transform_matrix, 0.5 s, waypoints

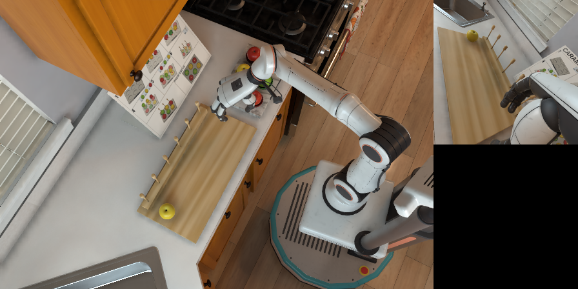R 530 -102 115, 0 0 -100, 83 56 0, 68, tips 21 22 177, 34 111 178, 9 111 178, -14 56 92, -30 55 84. Base. Camera 274 475 1460, 19 -30 -93, -93 -35 -8
matrix: -0.561 0.828 -0.001 0.530 0.828 0.561 0.001 -0.102 0.001 -0.001 -1.000 0.115; gripper: 0.068; thumb: 0.021 0.022 0.177; index: 0.034 0.111 0.178; middle: 0.009 0.111 0.178; ring: -0.014 0.056 0.092; little: -0.030 0.055 0.084
base: 0.000 0.000 0.000

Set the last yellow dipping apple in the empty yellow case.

matrix: -0.530 0.848 0.002 0.585 0.848 0.530 0.008 0.088 0.006 0.006 -1.000 0.115; thumb: 0.021 0.021 0.177; index: 0.034 0.110 0.178; ring: -0.014 0.057 0.094; little: -0.030 0.056 0.084
